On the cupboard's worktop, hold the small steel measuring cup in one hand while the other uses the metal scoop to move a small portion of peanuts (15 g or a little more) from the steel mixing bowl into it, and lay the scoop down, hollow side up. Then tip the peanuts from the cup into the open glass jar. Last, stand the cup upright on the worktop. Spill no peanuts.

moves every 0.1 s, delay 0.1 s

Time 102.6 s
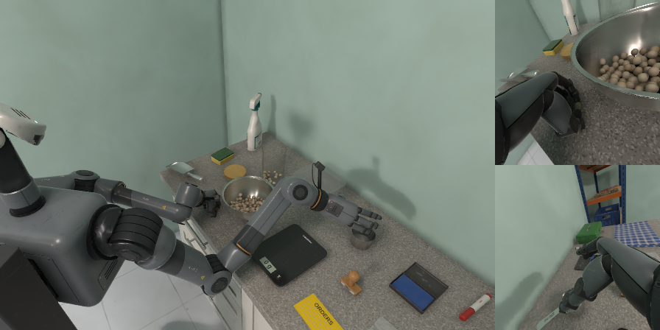C537 R588670412566558548561496421096t517487622i529604624m506607625r482607621e479700376 L472721462526596500498500400003t517468607i525441609m506456574r487460566e368669439

hold
hold
hold
hold
Li500501500
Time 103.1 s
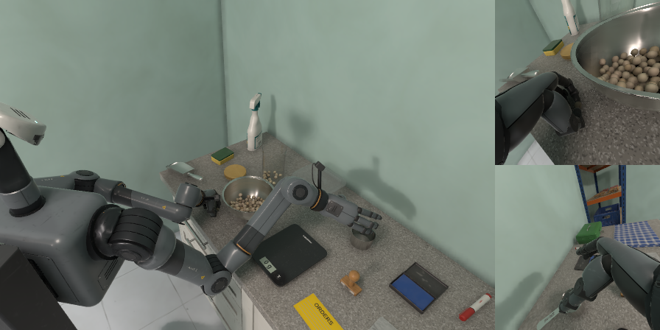C537 R588670412566558548561496421096t517487622i529604624m506607625r482607621e479700376 L472721461526596500498500400002t517466608i525440609m506456575r487460567e368669439

hold
hold
Li500501500
Lt499500500
hold
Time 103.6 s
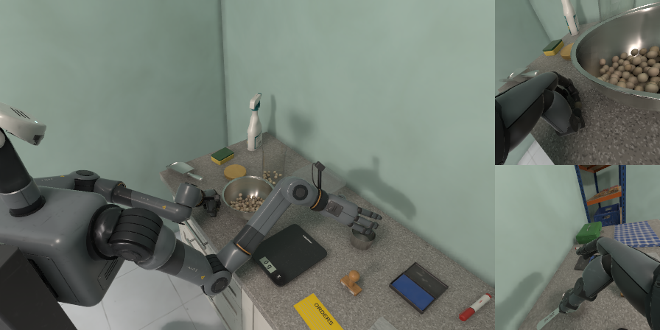C537 R588670412566558548561496421096t517487622i529605624m506607625r482607621e479700376 L472721462526596500498500400002t517466608i525440609m506456575r487460567e368669439

hold
hold
hold
hold
hold
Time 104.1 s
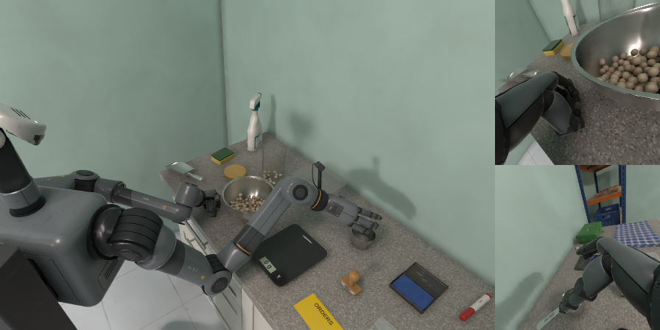C537 R588670412566558548561496421096t517487622i529605624m506607625r482607621e479700376 L472721462526596500498500400002t517466608i525440609m506456575r487460567e368669439

hold
Li500501499
hold
hold
Lt500501500i500501500
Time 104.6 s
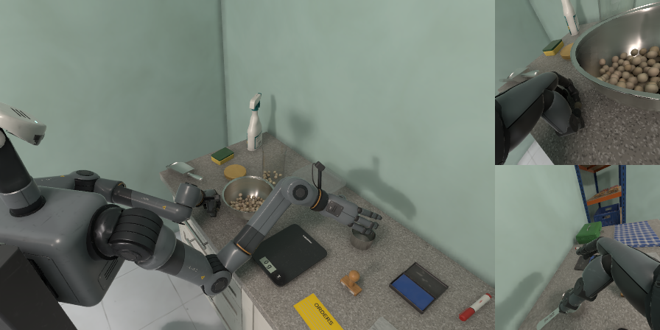C537 R588670412566558548561496421096t517487622i529605624m506607625r482607621e479700376 L472721462526596500498500400002t517466608i525441609m506456575r487460567e368669439

hold
hold
hold
hold
Lt500500501
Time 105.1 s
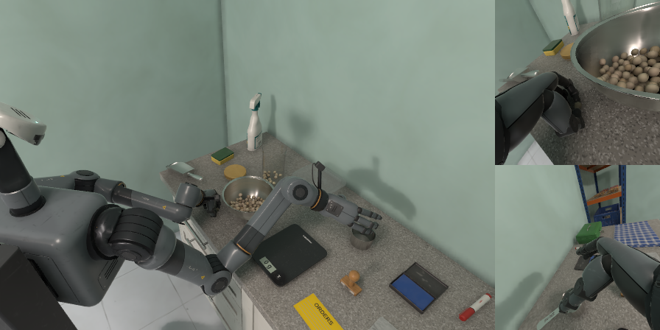C537 R588670412566558548561496421096t517487622i529605624m506607625r482607621e479700376 L472721462526597500498500400002t517467607i525441609m506456575r487460567e368669439

hold
hold
hold
hold
hold
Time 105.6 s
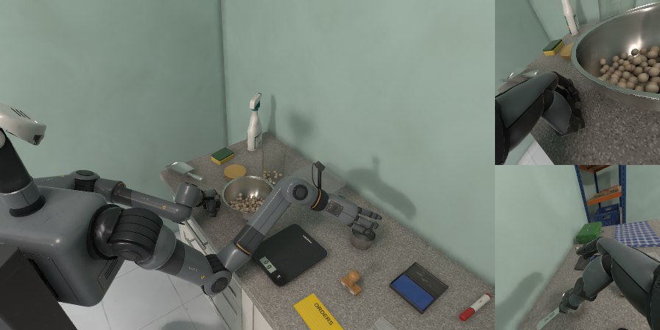C537 R588670412566558548561496421096t517487622i529605624m506607625r482607621e479700376 L472721462526596500498500400002t517467608i525441609m506456575r487460567e368669439

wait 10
Lt499500501
Li500500499
Lt499500500i500501499
Lt500498499i500503499m500500498r500500498
Lm500500497r500500497
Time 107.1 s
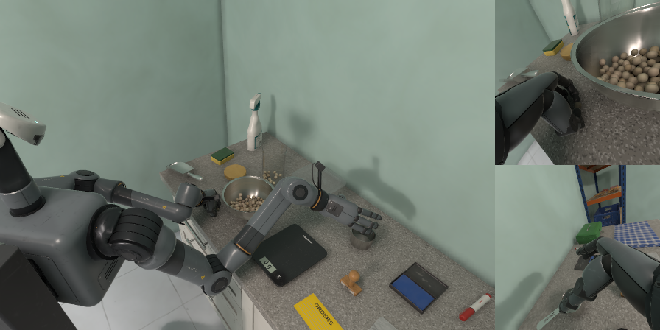C537 R588670412566558548561496421096t517487622i529605624m506607625r482607621e479700376 L472721462526596500498500400002t517466608i525441608m506456575r487460567e368669439

Lm500500497r500500497
Lm500500497r500500497
Lm500500497r500499498
Lr500499498
hold
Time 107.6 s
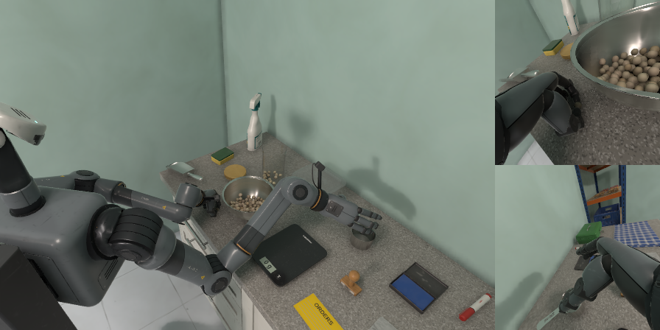C537 R588670412566558548561496421096t517487622i529605624m506607625r482607621e479700376 L472721462526597500498500400000t517466607i525443608m506456570r487459562e368669439

hold
Lt500499501i500500501m500500506r500501505
hold
hold
hold
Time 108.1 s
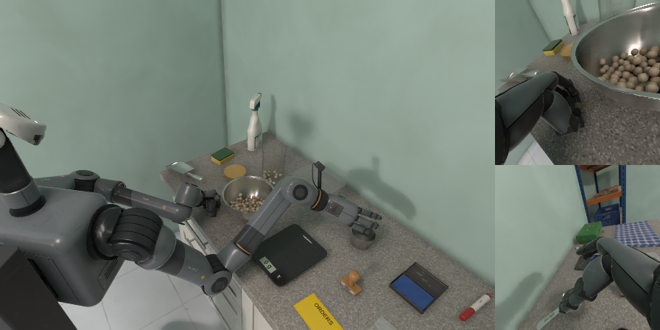C537 R588670412566558548561496421096t517487622i529605624m506607625r482607621e479700376 L472721462526596500498500400000t517465607i525442609m506456574r487460565e368669439

hold
Li500501499
hold
hold
hold
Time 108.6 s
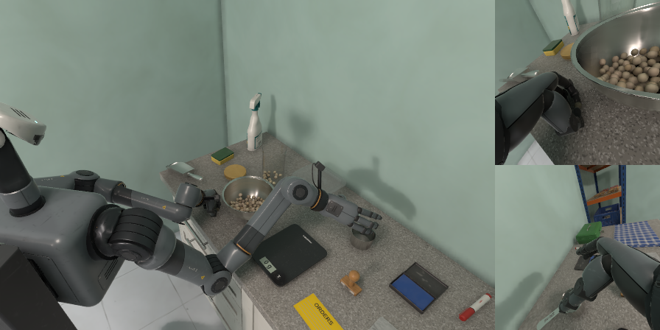C537 R588670412566558548561496421096t517487622i529605624m506607625r482607621e479700376 L472721462526596500498500400000t517465608i525442609m506456575r487460566e368669439

hold
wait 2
Lt501499500
Li500502499
hold
hold
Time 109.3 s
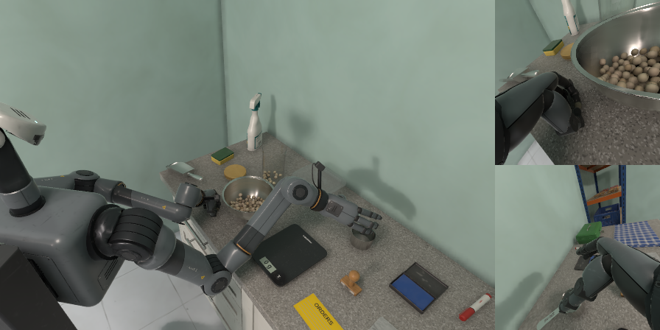C537 R588670412566558548561496421096t517487622i529605624m506607625r482607621e479700376 L472721462526596500498500400000t517465608i525442609m506456575r487460566e368669439

Lt500498500
hold
hold
hold
hold
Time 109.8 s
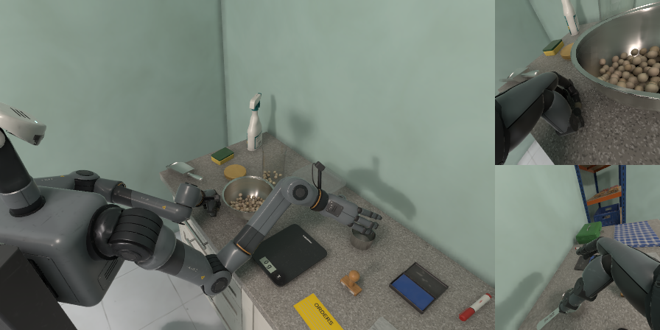C537 R588670412566558548561496421096t517487622i529605624m506607625r482607621e479700376 L472721461526596500498500400000t517465608i525442609m506456575r487460566e368669439

hold
hold
hold
L500499500
L500497500e500493504
L500494500e501488507
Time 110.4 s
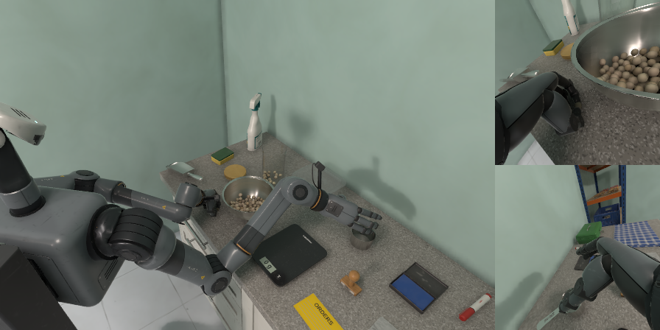C537 R588670412566558548561496421096t517487622i529605624m506607625r482607621e479700376 L472721461526597499498500400000t517465608i525442609m506456575r487460566e368669439

L500491500500501500500e501489506
L500491500e500490505
L500491500e501489505
L500491499e501488505
L499491499e501489505
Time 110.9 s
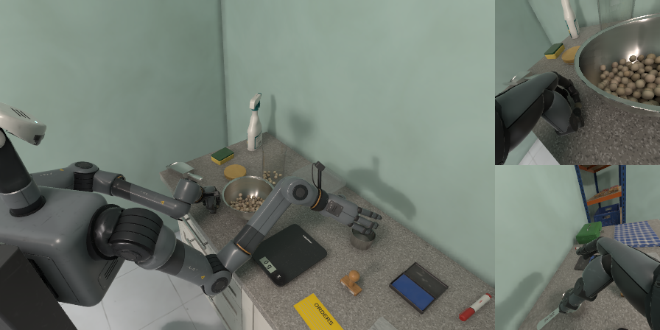C537 R588670412566558548561496421096t517487622i529605624m506607625r482607621e479700377 L472716462526596499497500400000t517465608i525442609m506456575r487460566e368663442

hold
Lt501499499
L500499500
hold
Lt500499499
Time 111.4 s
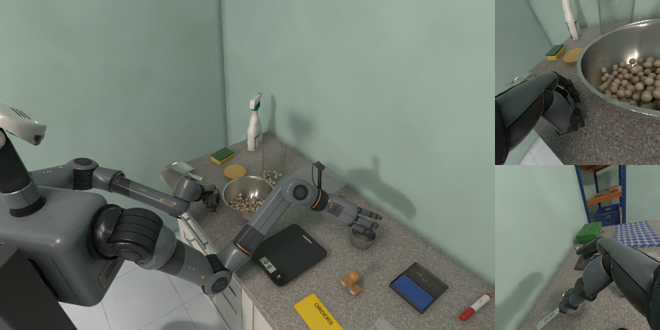C537 R588670412566558548561496421096t517487622i529605624m506607625r482607621e479700377 L472714462526596499497500400000t518465608i525442609m506456575r487460566e368660443

L500500500
L501500500
hold
hold
hold
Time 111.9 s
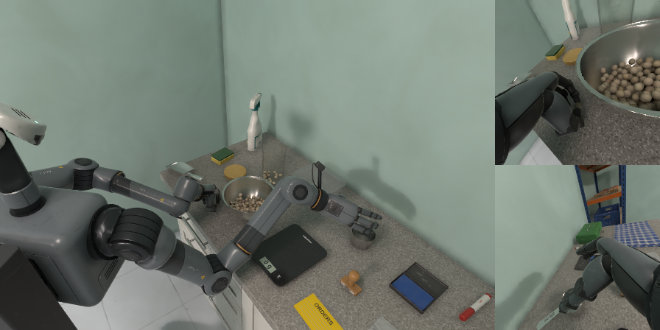C537 R588670412566558548561496421096t517487622i529605624m506607625r482607621e479700377 L472714462526596499497500400000t517465607i525442609m506456575r487460566e368661443

hold
hold
hold
hold
hold
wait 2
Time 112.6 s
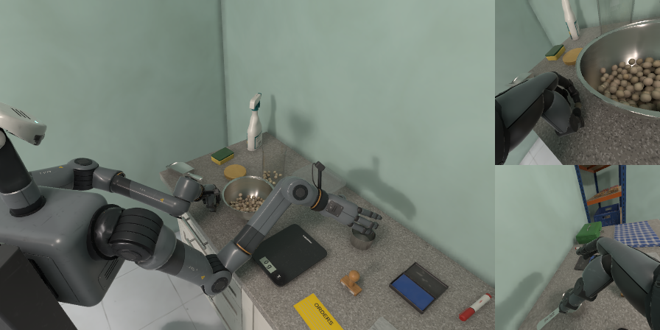C537 R588670412566558548561496421096t517487622i529605624m506607625r482607621e479700377 L472714462526596499497500400000t517465607i525442609m506456575r487460566e368660443

hold
Lt500498499
hold
Li500501500
hold
Lt501499500
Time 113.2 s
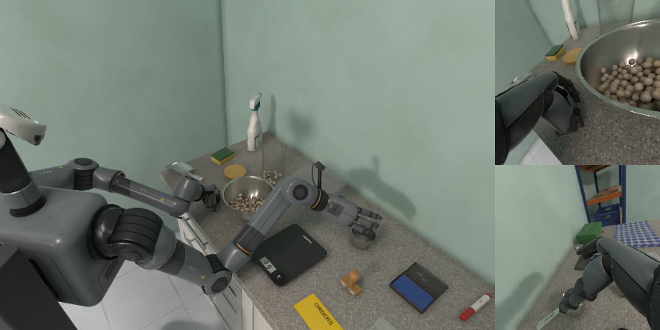C537 R588670412566558548561496421096t517487622i529605624m506607625r482607621e479700377 L472714462526596499497500400000t517465607i525442609m506456575r487460566e368660443

Li500501499
hold
hold
hold
hold
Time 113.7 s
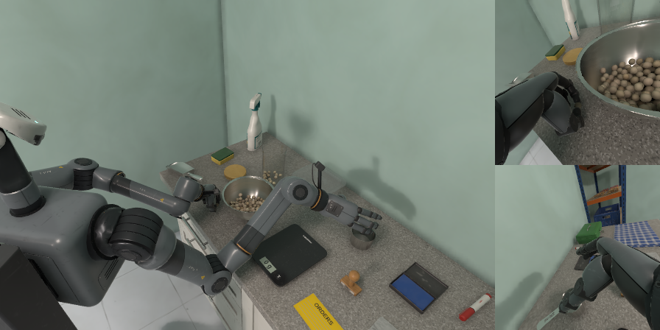C537 R588670412566558548561496421096t517487622i529605624m506607625r482607621e479700377 L472714462526596499497500400000t517465608i525442609m506456575r487460566e368660443

hold
hold
hold
hold
hold
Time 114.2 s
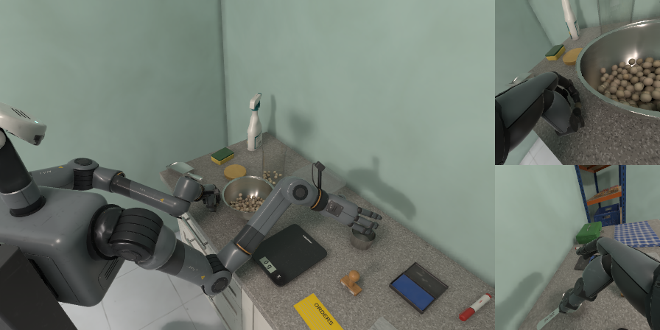C537 R588670412566558548561496421096t517487622i529605624m506607625r482607621e479700377 L472714462526596499497500400000t517465608i525442609m506456575r487460566e368660443

hold
hold
hold
hold
hold
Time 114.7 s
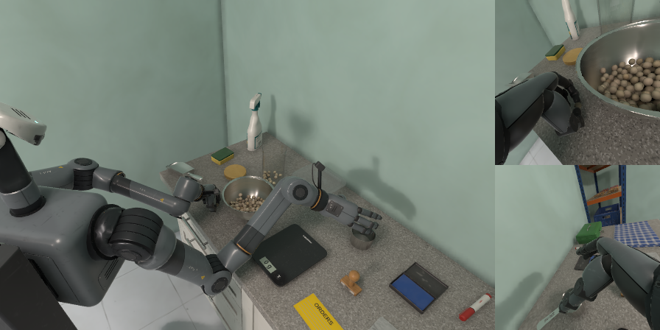C537 R588670412566558548561496421096t517487622i529605624m506607625r482607621e479700377 L472714462526596499497500400000t517465608i525442609m506456575r487460566e368660443

hold
hold
Li500502500
hold
Lt500498500
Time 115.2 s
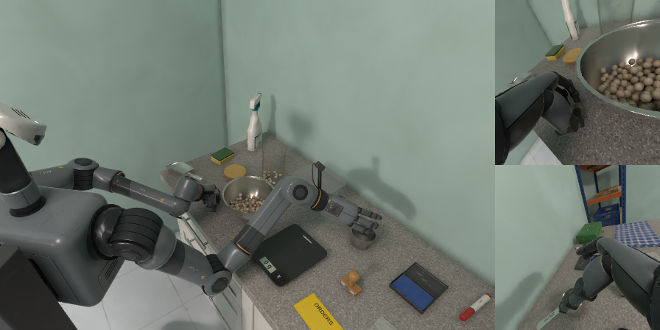C537 R588670412566558548561496421096t517487622i529605624m506607625r482607621e479700377 L472714462526596499497500400000t517465608i525442609m506456575r487460566e368660443

Li500501499
hold
hold
hold
hold
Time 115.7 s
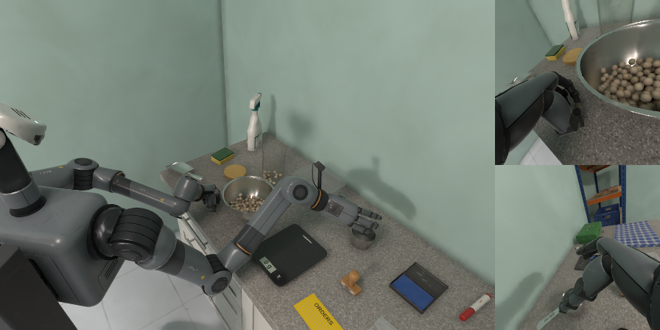C537 R588670412566558548561496421096t517487622i529605624m506607625r482607621e479700377 L472714462526596499497500400000t517465608i525442609m506456575r487460566e368660443

Lt501499499
hold
hold
L500492500501503499500i500501499
L499483500502507498500
